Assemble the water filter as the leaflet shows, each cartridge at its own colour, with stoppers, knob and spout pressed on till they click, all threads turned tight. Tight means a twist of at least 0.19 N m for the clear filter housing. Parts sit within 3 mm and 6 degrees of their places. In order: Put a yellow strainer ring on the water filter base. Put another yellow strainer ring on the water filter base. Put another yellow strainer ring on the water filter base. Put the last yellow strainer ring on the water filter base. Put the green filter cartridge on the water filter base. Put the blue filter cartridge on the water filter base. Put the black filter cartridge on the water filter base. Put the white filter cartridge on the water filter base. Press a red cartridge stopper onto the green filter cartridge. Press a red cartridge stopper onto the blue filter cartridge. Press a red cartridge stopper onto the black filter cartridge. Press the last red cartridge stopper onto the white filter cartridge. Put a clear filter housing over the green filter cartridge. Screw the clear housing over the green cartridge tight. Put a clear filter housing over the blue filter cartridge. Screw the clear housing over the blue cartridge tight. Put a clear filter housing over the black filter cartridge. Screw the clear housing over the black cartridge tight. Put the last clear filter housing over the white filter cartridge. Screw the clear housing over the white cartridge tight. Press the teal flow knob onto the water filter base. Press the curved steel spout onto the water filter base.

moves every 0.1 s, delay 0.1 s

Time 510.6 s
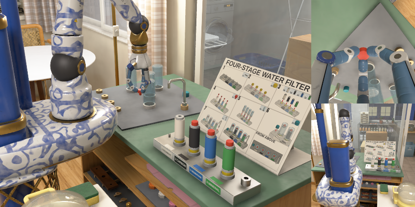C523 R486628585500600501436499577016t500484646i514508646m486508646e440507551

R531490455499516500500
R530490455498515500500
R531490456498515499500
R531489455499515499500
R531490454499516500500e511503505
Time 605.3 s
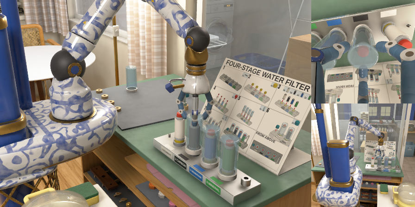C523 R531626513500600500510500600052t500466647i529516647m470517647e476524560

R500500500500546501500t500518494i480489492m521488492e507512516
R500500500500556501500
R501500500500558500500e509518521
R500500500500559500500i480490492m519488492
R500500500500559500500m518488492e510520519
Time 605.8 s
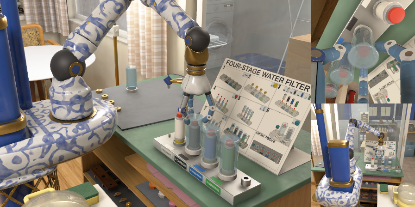C523 R531626513500600500582500557048t500469646i528515646m473517647e480530567

R500500500501559500500
R501500500500559501500e509522516
R501500499500559501500
R500500499500559500500e509522513
R500501499501559500500
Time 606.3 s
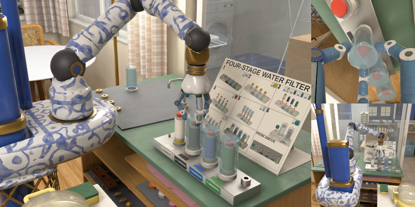C523 R531627513500600500588500453048t500469646i528515646m472516646e484541576

R500501499500559500500e508521511
R500500499500559500500
R500500500500558500500i480492492e507521508
R500501499501558501500
R500501499501559501500e508521506
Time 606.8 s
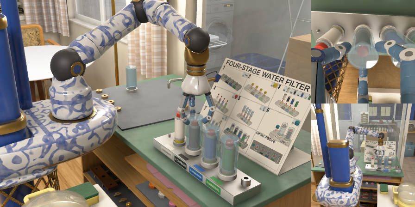C523 R531627513500600500501500400047t500469646i528515646m472516646e488552582

R500501499500559500500
R500501499500559500500e505519506
R499501500500559500500
R500501500501559501500e505517503
R500501500501559501500
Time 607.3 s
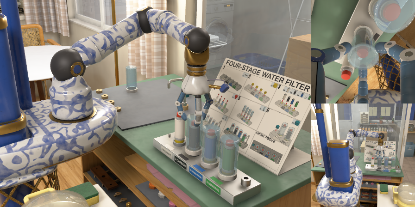C523 R531627513500600500412500453047t500469646i527516646m472516646e491562584

R500501500500555500500e504515502
R500501500500535500500
Ri481490492m520489492
R500500500500502500500
hold
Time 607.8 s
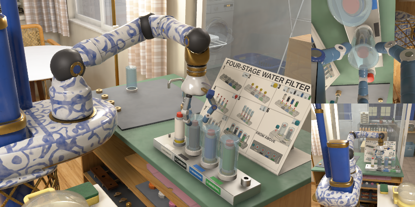C523 R531627513500600500401500515047t500469646i527516646m472517646e493567585

hold
Rt500511497i485493495m515492495
R499500499t500504499i495497499m505497499
Rt500499500i501500500m499500500
Rt500499500i501501500m499501500
R500500500t500499500i502501500m499501500
R500500500500496500500t500498500i502501500m499501500
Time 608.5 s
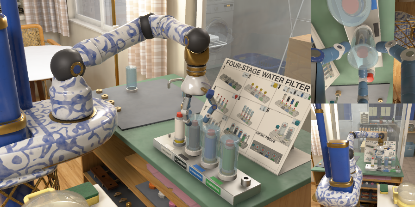C523 R531627513500600500401500514052t500467647i529517646m469517647e493567585

R500500500500476500500t500496500i503502500m497502500e499495499
R500500500500455500500
R500499500500444500500m499501500e496486498
R500499500500442499500i501501500
R500499500500442499500t500499500e496485497
